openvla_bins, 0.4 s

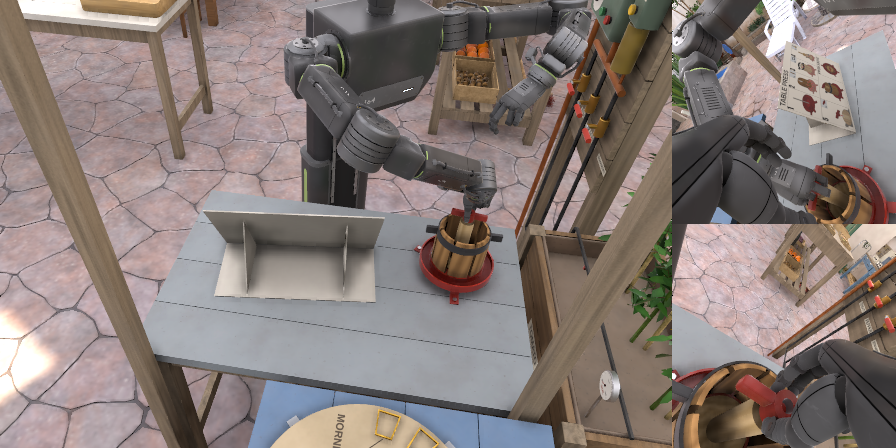R 332 -24 1297, -3 76 65, 40 -59 70, 19, tips 12 23 104, 20 54 104, 5 56 104, -9 36 47, -18 35 43. L 398 -232 1213, -3 72 69, 89 -30 35, 52, tips 13 -6 105, 20 -71 105, 6 -71 105, -8 -34 56, -18 -33 50. Base. Camera 1837, 3 -72 -69

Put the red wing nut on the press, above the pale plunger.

128 127 127 128 131 131 75 126 115 131 129 134 129 128 136 130 128 128 128 128 128 128 128 128 128 128 128 128 165 128 128 128 128 128 128 128 128 128 128 128 128 128 128 128 128 128 128
